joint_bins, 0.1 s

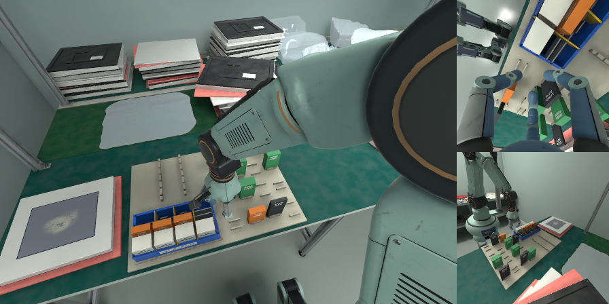R joints -21 6 125 -5 39 24, 326 132 887, 0 1 -100, 100 0 0, 42, tips 0 -29 147, 25 15 147, -25 15 146. Torso joints 191. Base. Camera 52 189 1437, 63 -17 -75, -26 -96 0

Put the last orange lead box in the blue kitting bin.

140 124 133 131 127 114 75 128 128 128 128 128 128 128 128 128 128 128 128 128
